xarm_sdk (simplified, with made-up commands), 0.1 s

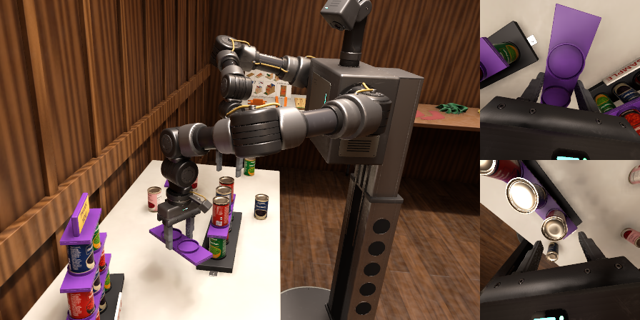R 418 18 219, 0 0 -100, 79 -61 0, 69. L 561 321 139, 0 0 -100, 74 68 0, 58. Base. Camera 489 1242 750, -8 -92 -37, -100 7 6
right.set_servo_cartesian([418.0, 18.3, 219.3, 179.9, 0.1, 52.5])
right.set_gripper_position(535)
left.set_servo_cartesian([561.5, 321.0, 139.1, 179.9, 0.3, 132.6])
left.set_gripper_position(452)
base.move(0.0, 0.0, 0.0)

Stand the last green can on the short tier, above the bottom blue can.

right.set_servo_cartesian([403.8, -31.9, 220.3, 179.9, 0.1, 53.5])
right.set_gripper_position(589)
left.set_servo_cartesian([543.9, 290.6, 177.0, 179.9, 0.3, 123.1])
left.set_gripper_position(375)
base.move(-0.1, 0.0, 0.0)
